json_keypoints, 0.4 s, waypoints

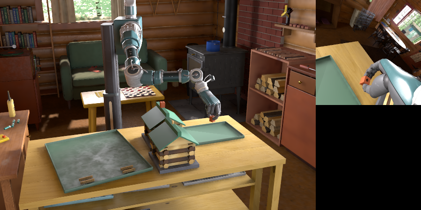R 512 -571 155, 0 0 -100, 67 -74 0, 17, tips 14 30 124, 24 61 125, 7 62 125, -10 42 57, -22 41 52. Base. Camera 310 -2214 810, -4 94 -34, 100 4 -2
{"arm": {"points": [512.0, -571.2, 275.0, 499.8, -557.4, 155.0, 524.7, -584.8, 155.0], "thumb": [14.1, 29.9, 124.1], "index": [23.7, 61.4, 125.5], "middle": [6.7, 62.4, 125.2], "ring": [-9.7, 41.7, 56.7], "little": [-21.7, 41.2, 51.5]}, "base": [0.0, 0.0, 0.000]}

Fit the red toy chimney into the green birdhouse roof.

{"arm": {"points": [445.4, -641.9, 313.3, 438.8, -633.0, 193.3, 451.3, -651.6, 193.3], "thumb": [15.7, 45.7, 119.2], "index": [22.6, 52.9, 122.7], "middle": [5.9, 55.8, 122.5], "ring": [-10.2, 42.2, 56.1], "little": [-21.7, 42.0, 50.6]}}
